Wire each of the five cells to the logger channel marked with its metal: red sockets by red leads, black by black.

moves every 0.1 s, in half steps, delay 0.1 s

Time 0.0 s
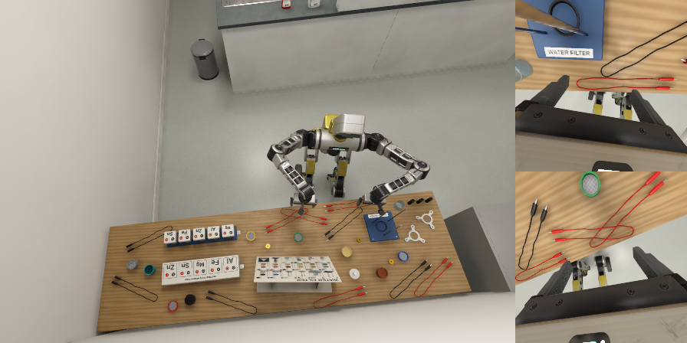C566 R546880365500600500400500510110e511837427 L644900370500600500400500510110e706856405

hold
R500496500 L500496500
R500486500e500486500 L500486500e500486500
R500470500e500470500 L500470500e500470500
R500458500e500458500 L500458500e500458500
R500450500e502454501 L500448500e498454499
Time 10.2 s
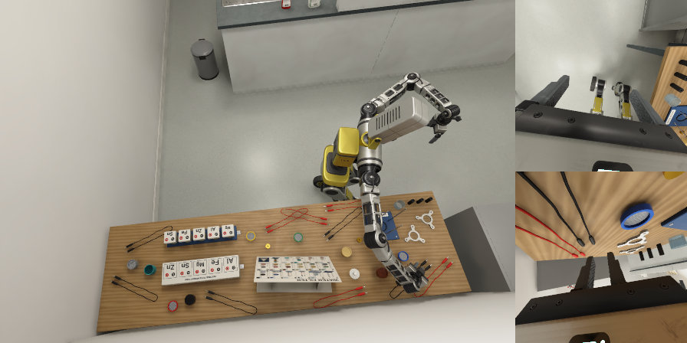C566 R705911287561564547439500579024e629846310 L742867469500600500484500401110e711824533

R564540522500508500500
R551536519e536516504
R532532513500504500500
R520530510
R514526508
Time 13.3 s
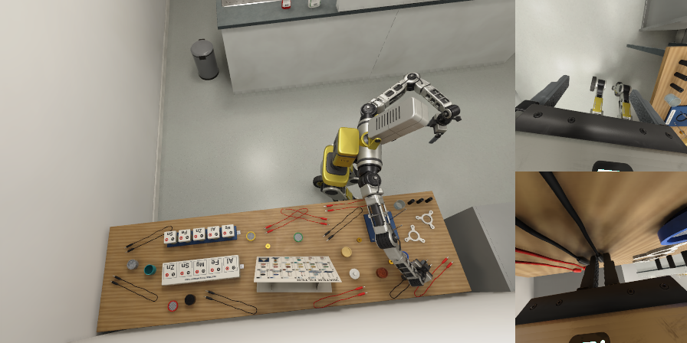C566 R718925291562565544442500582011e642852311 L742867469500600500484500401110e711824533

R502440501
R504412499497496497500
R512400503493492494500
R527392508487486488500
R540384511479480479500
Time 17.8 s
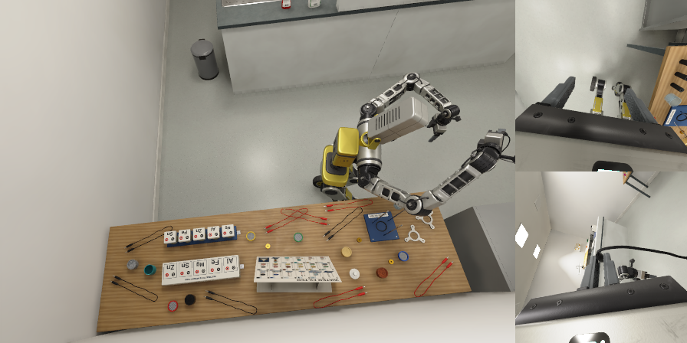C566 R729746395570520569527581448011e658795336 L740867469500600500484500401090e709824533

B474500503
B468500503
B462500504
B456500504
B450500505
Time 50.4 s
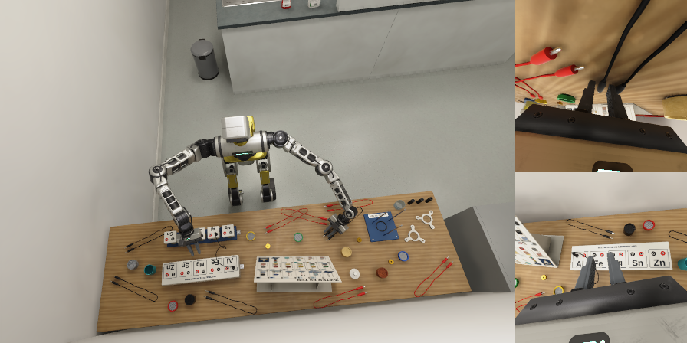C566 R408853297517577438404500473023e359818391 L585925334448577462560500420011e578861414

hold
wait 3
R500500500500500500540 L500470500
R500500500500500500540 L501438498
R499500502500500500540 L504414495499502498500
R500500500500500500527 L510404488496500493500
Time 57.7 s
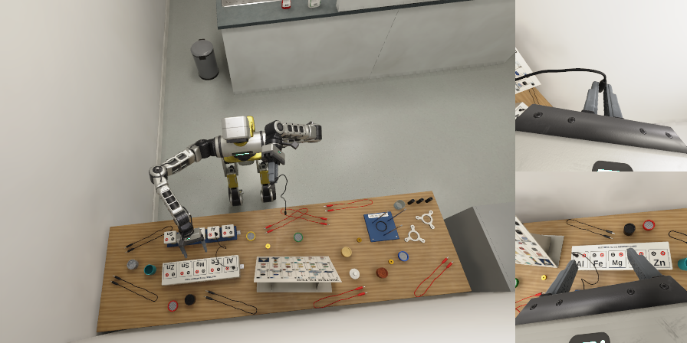C566 R408853297517577438404500473090e359818391 L504742345495511401454411493011e553786425

hold
hold
hold
hold
hold
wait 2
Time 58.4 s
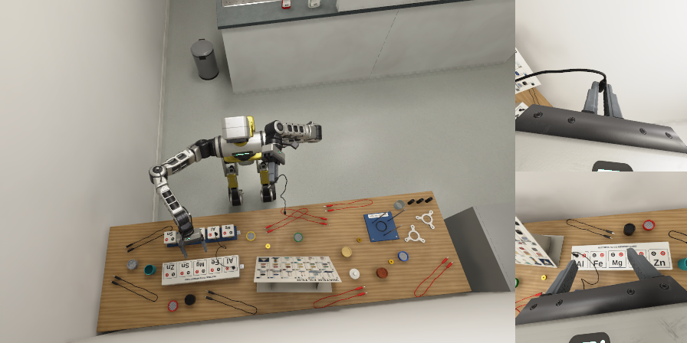C566 R408853297517577438404500473090e359818391 L504742345495511401454411492011e553786425

R502500501
R520502504500496500500
R565508514501484502500
R624518531502470507500e536502469
R681526558502456509500e555510453
R721534592502444509500e572516445
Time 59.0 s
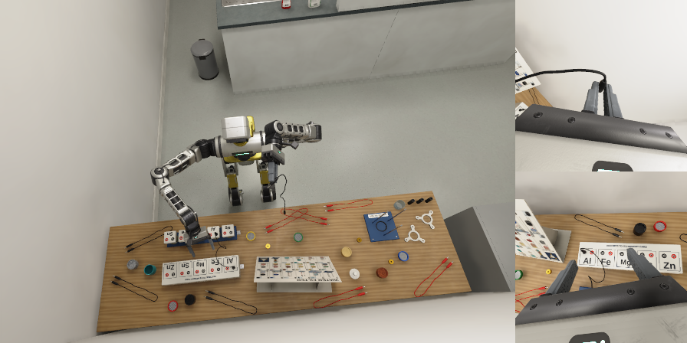C566 R426855301524578442409497459090e366819384 L504742345495511401454411492011e554785425

R740538628501436504500e585524443
R736536658502432501500e590532446
R711528678504434495500e590540453
R672516680502440492500e583542463
R628504659503450490500e565538475
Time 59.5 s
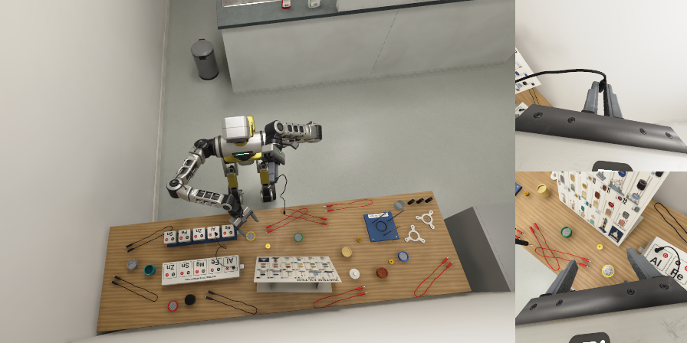C566 R485864339550579465447497416090e389827371 L504742345495511401454411492011e554785425

R584498621503464490500e548530484
R544496571502478492500e525518493
R516498525e511510497
hold
hold
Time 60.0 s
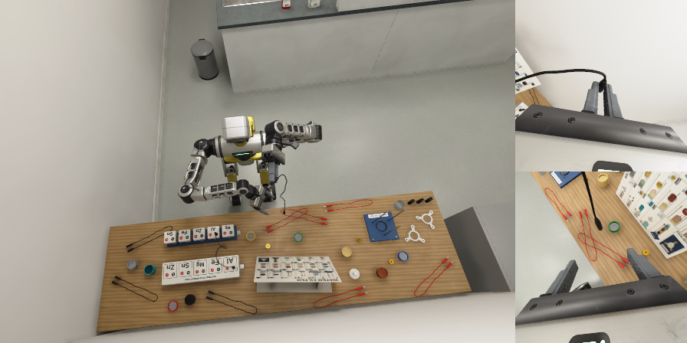C566 R501863361561577479467500405090e396832369 L504742345495511401454411492011e554786425

R498500499
R502502499500500500470
R519510491498500501500
R535518485495500503500
R547524480493500502500
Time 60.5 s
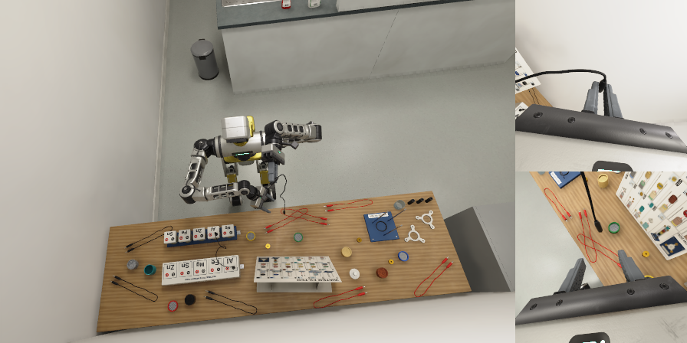C566 R505865359560577478467498405060e400832369 L504742345495511401454411492011e554786425

R550524479493500502480
R547520482
R540514482498500501500
R536508483
R535506485
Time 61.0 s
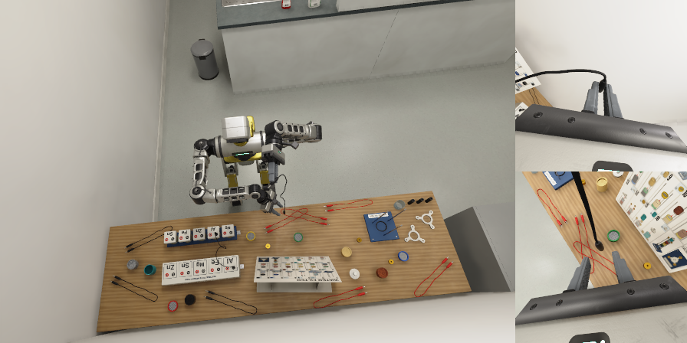C566 R517870354559577475468494406040e412834368 L504742345495511401454411492011e554786425

R535504487
R530502488
R517502492
R505500497498500499500
hold
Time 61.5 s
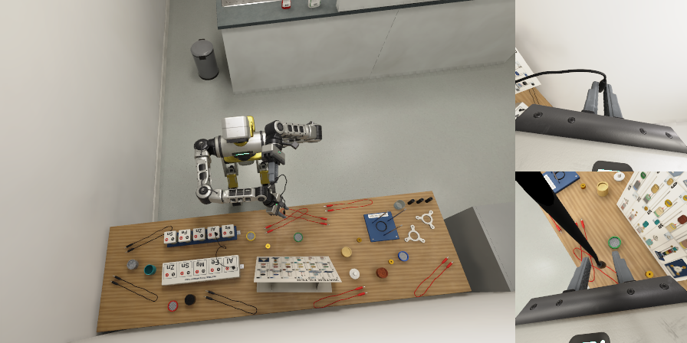C566 R523871352559577475468494406040e418834369 L504742345495511401454411493011e554786425

hold
hold
R500500500500500500460
hold
hold
hold
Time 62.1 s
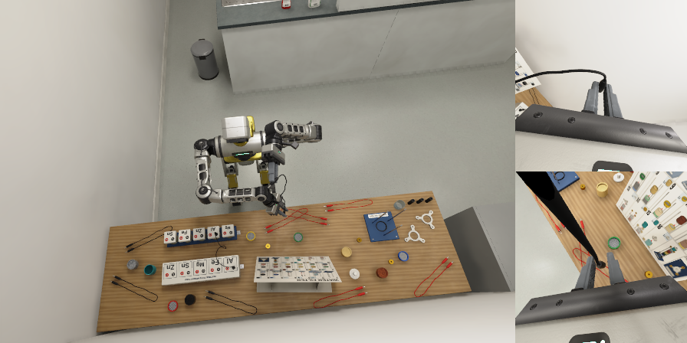C566 R522871352559577475468494406011e418834369 L504742345495511401454411492011e554786425

hold
hold
R480504476501508502500 L486516477501500498500
R459506447501516504500 L469534454503500497500
R436508417503522505500 L455548431504498493500
R423510403502528507500 L449550423507498491500
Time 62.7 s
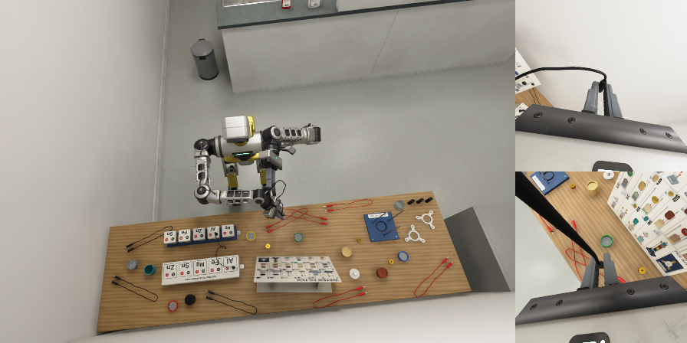C566 R515872342554578470459494409010e414834368 L499748337496513401452413491011e550786420

R412510398502530507500 L448548425507498490500e449496461
R408506399501532504500 L451546432510498486500
R404502404501532504500 L452546443511500484500
R401500410501532504500 L454548450511500482500
R397496415501530502500 L458546459512498480500
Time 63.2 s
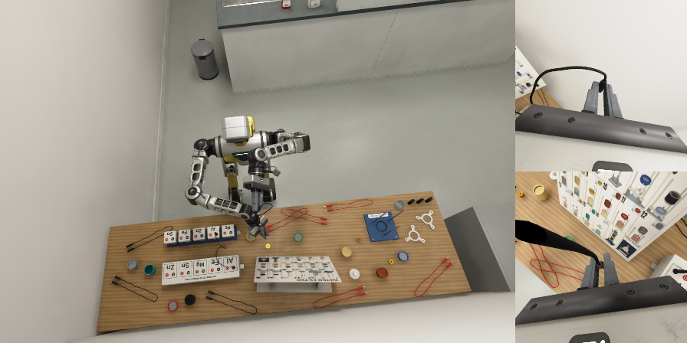C566 R490873316540581458435493424010e402834368 L486761320499522402442421483011e536786410

R394492418502530501500 L459546468514498479500
R391490423500532500500 L459542476515500477500
R387488429500532500500 L461538483515502477500
R384486434500532500500 L462532493515502477500
R382484440501532498500 L462526502513502477500
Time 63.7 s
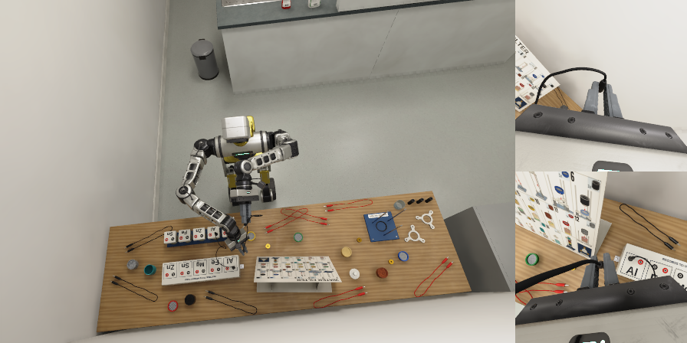C566 R460871296527582449416494446010e390834370 L475772314505534406427437473011e522787405

R380482445499530498500 L460524508512504479500
R379482449499530496500 L461526512512504479500
R380482456499530496500 L460530518512506479500
R382484462499530496500 L460532522512506480500
R384486469497528495500 L458536523511506482500
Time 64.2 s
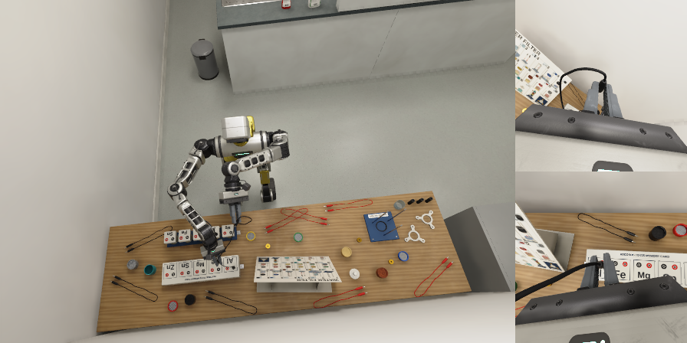C566 R428866284515581443404497471010e379833374 L465779318509543410415456471011e513788405

R387494474497528495500 L457544525509506482500
R400520478499524496500 L466570526509506484500
R423550485499518498500 L480598526508506486500
R453576489498512499500 L504620524507506490500
R479586494 L520628524507506490500
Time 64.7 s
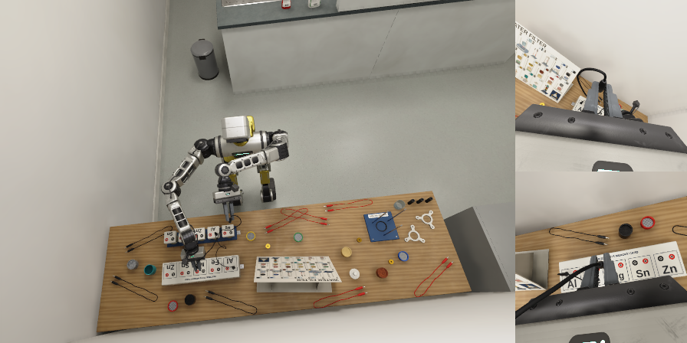C566 R405874279506579439401500490010e370838377 L458800324510548413408471473011e516789403

R494592498 L528626525507504491500
R498590501 L525618522504504493500
R499582502 L518602516504504495500
R500566500 L512580510e513514491
R502538501 L505544504
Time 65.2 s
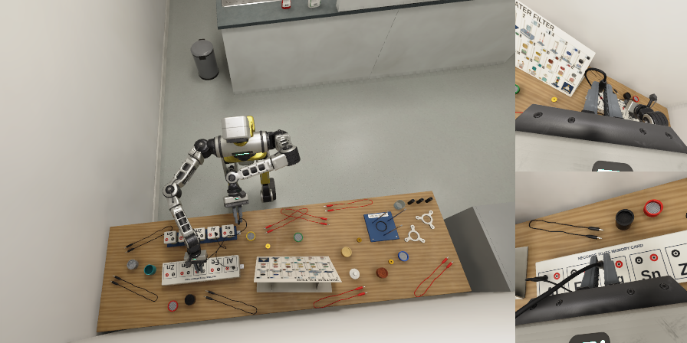C566 R404896279506579439400500490010e370847377 L464829329510550414406477476011e526793399

hold
R502500501 L500502500
R500500500 L500500500
hold
hold
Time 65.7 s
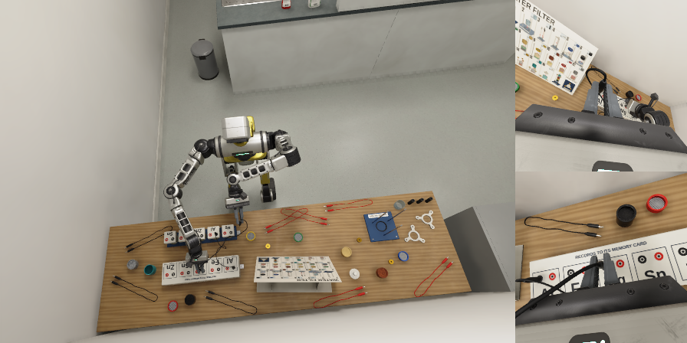C566 R404898279506579439400500490010e370848377 L464831329510550414406477476011e526794399

hold
R500512500
R500524500502502499500
R500528500
R500522500
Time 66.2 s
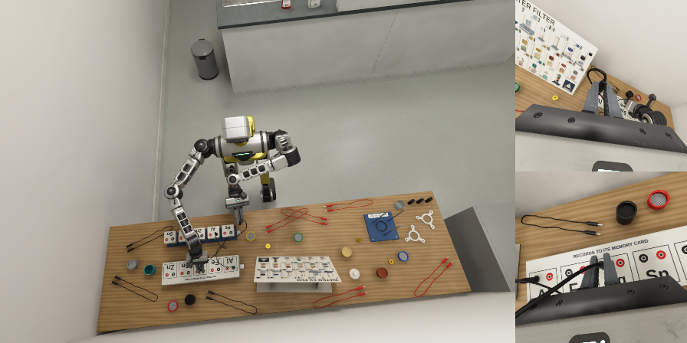C566 R404902279506580440400500491010e371850377 L464831329510550414406477476011e526794399

R498518499
R500516500
R500512500
R500510500
R500506500
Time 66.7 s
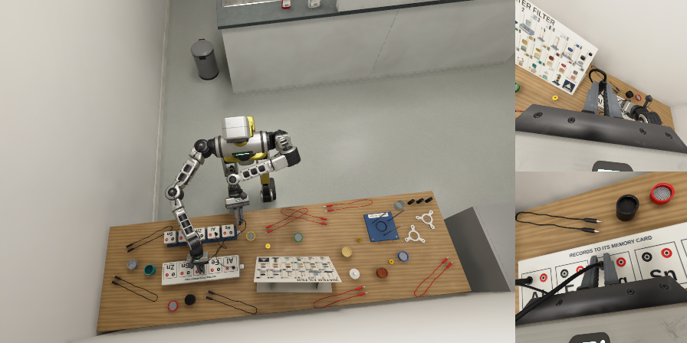C566 R404905279506580440400501491010e371851377 L464831329510550414406477476011e526794399

hold
hold
hold
R498506499
R498510499
R498518499
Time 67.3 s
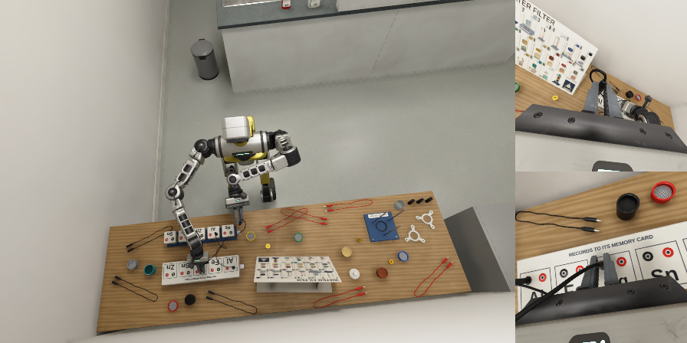C566 R404906279506580440400501491010e371852377 L464831329510550414406477476011e526794399

R498526499
R500528500
R499530502
R499530502
hold
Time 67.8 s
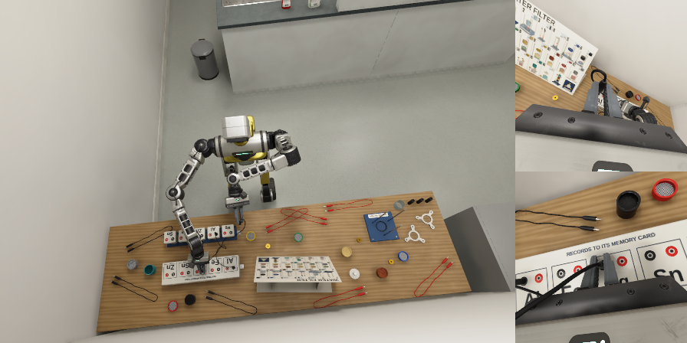C566 R404909279506579439400501491011e371853377 L464831329510550414406477476011e526794399

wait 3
R498512501
R498502501504500501513 L500500500
R498500501
hold
R502496499
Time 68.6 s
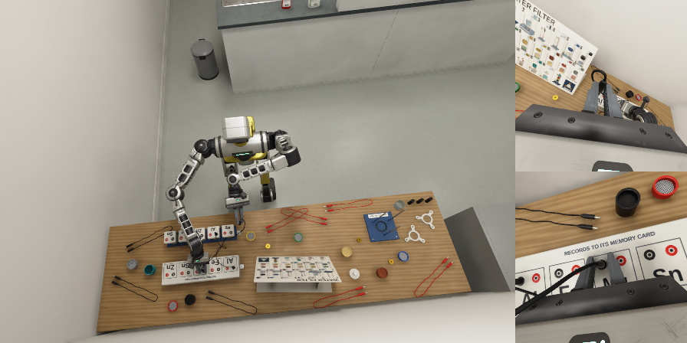C566 R404909279505580440400500491023e371853377 L464831330510550414406477476011e526794399

R502496501
R501480513e486480504
R497458524 L498504499
R496440528 L487524503503502497500
R497428526 L472548504507506491500
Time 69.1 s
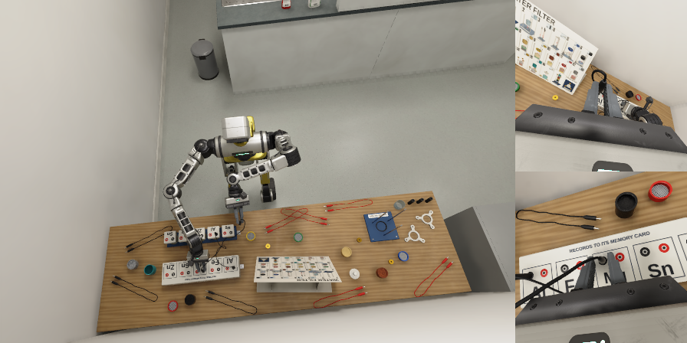C566 R404901283505580440400500491023e367848379 L463832330510551414406478476011e525794399

R496408522 L459572507510510488500
R494390521 L452586509512512487500
R488380520 L449594512514512487500
R481382517500498500500 L447594510514512487500
R467386514 L450594509512512487500
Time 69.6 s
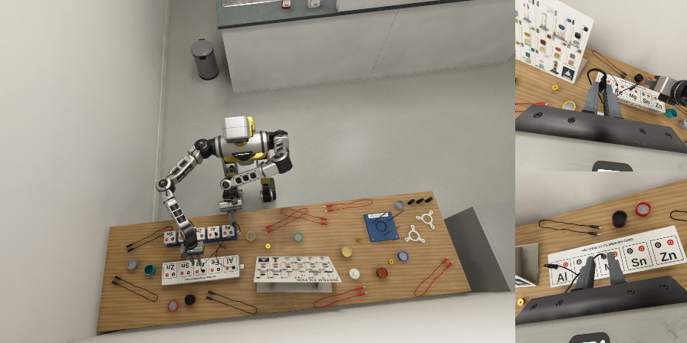C566 R401873289506580440400500491023e361837383 L451855332508559419402491484011e513802392

R460392509 L456594510512510489500
R461414506 L466590509508508492500
R472440503 L476584506508506494500
R485470500 L485582502
R496490501500498500500 L494582500502502499500
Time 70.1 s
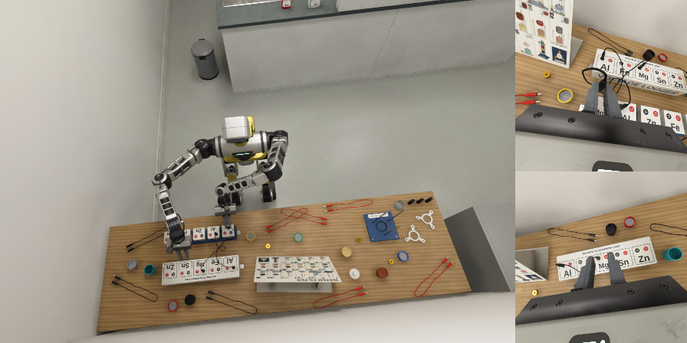C566 R393853290506580440400500490023e360830386 L442878334508564424401500490011e503813387

L498572501
L500556500
L500532500e498524491
hold
hold
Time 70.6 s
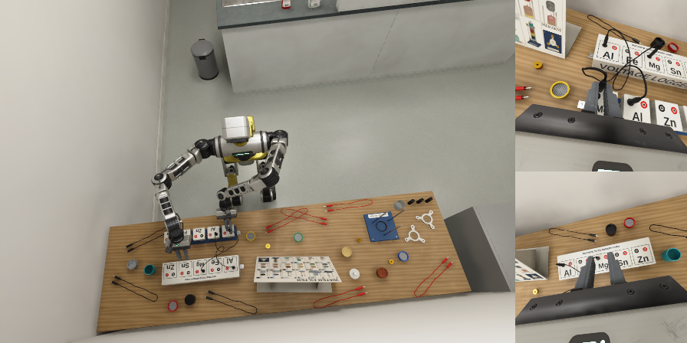C566 R393853290507580440401500489023e360830386 L442890334507564424400500490011e501820385

R500500500
hold
hold
hold
L500512500e504518493
L499524502e508534488
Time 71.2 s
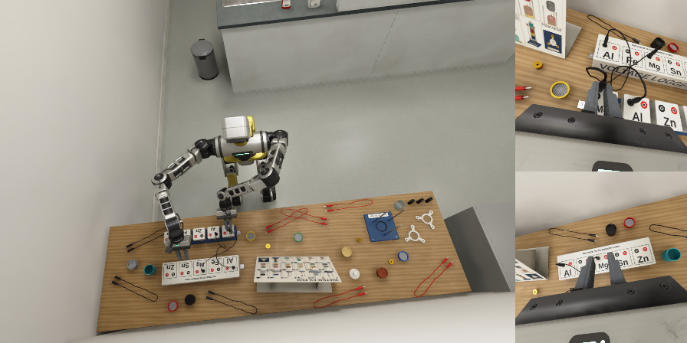C566 R393853291507580440401500490023e360830386 L442891334507564424400500490011e501822384

L499526502e505532489
L499522502
L499518502
L499516502
L500512500
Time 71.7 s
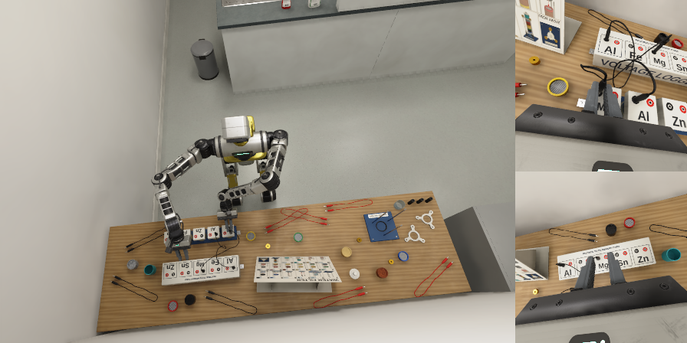C566 R393853290507580440401500489023e360830386 L442897334507564424400500490011e501827382

L500512500e505518495
hold
L500504500
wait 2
L500506500
L498510499
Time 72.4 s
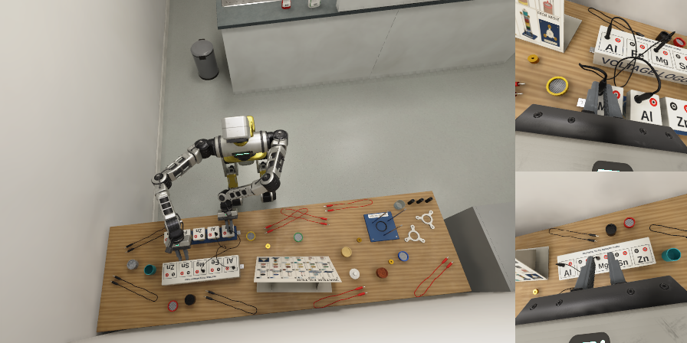C566 R393853290507580440401500490023e360830386 L442898334508564424400500490011e502830382

L498518499
L500526500
L499530502
L499530502e504528495
hold
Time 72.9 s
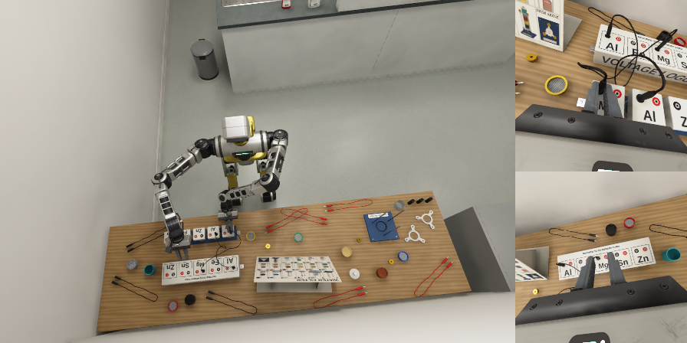C566 R393852291507580440401500489023e360830386 L442900334508562422401500490011e501832381

L499528502
hold
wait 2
L499512502
L500502500506502500512
hold
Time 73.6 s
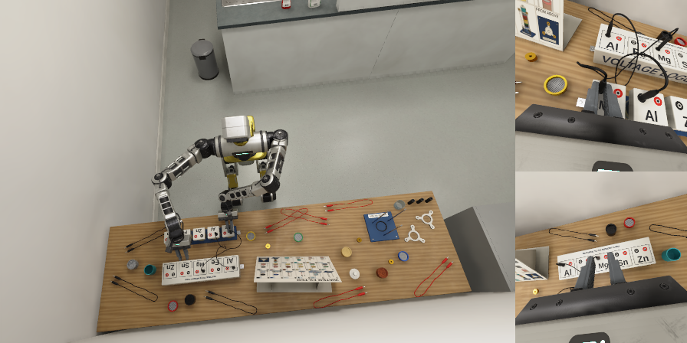C566 R393853291507580440401500490023e360830386 L442901334508563423400500490011e502833381

L500498500502500501500
L500498500
L499496502
L498482516
L497462532
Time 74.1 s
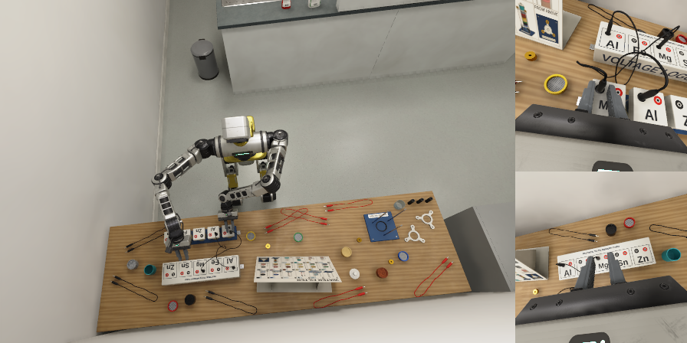C566 R393853290507580440401500490023e360830386 L442901335507564424400500491023e502832381

L498440530
L498422520
L504400509
L515388504
L545394502
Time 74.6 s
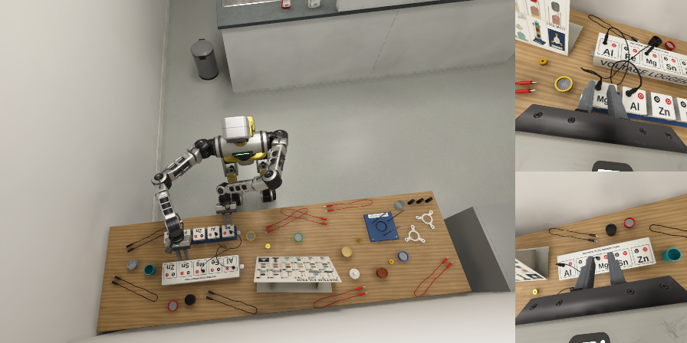C566 R393853290507580440401500489023e360830386 L442881340507564424400500491023e507818384

L576410505
L605432505
L621450507
L628462509
L630464510
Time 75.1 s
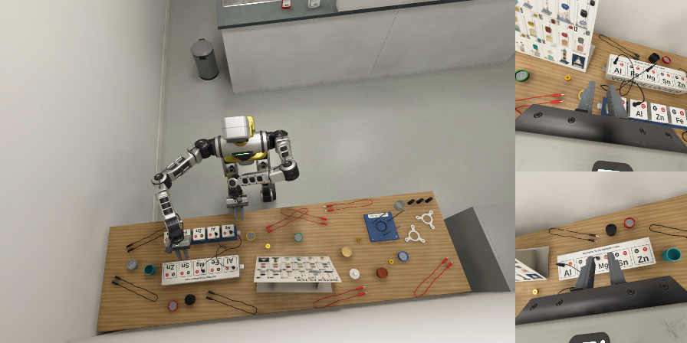C566 R393853290507580440401500489023e360830386 L466861342507564424400500491023e536808391

L631464508
L631466508
L631466508
L630466510
L628466509
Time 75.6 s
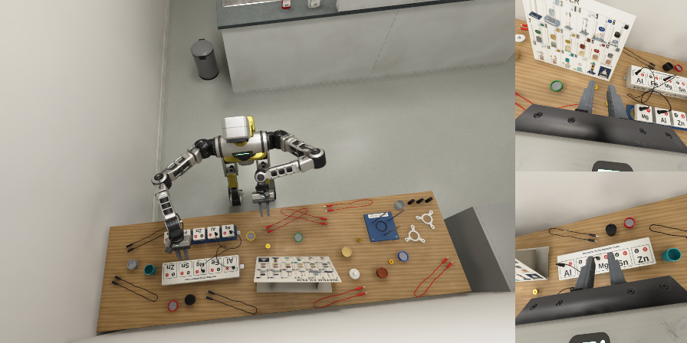C566 R393853290507580440401500489023e360830386 L501851344507564424400500491023e569811410

L623466508
L602472506
L576478505
L539488503
L513496499
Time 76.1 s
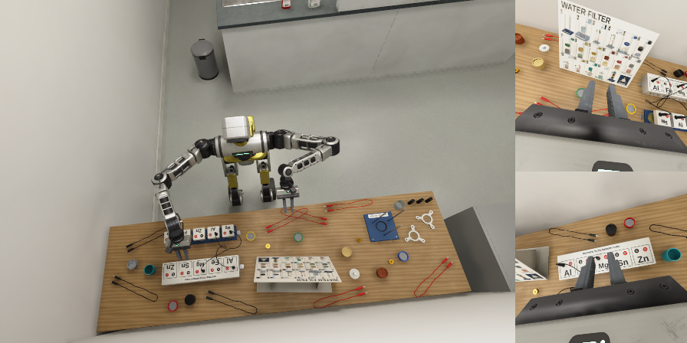C566 R393853290507580440401500489023e360830386 L527844346507564424400500491023e583820428

hold
hold
hold
B500500494
B500500482
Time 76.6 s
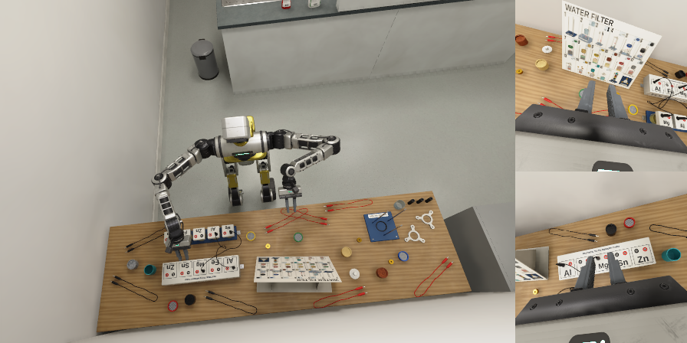C566 R392853291506580440401500490023e359830386 L527844345507564424400500491023e583820427

B500500468
R496500501 B500500456
L498500499 B500500446
R498500501 B500500437
R498500501500502500500 L498500499 B500500430
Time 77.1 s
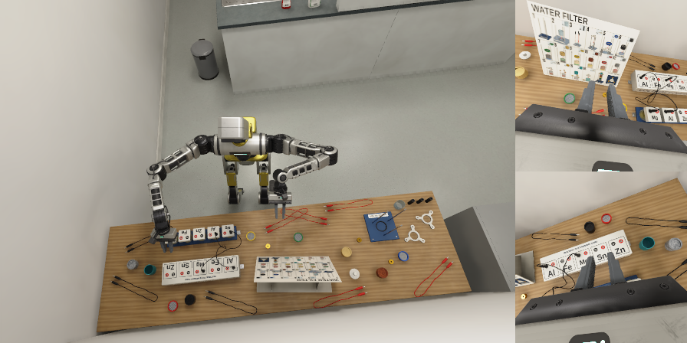C566 R364853305496580440400500507023e348830405 L507844336494564424400500508023e575820407

B500500425
B500500422
B500500422
B500500425
B500500430
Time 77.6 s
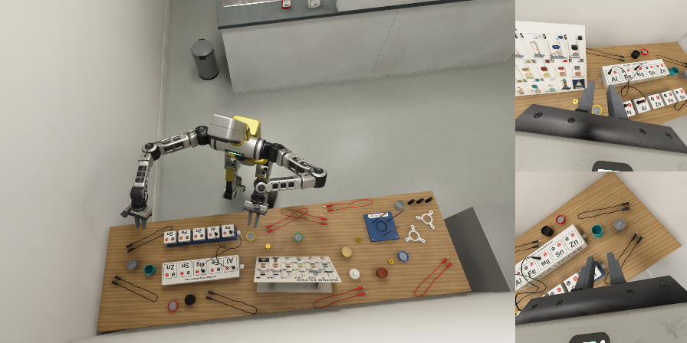C566 R325853338479580444406500535023e337830438 L470844328473564428406500535023e556820377

B500500437
B500500445
R501500498 B500500456
L502500501 B500500468
R503500497 B500500481
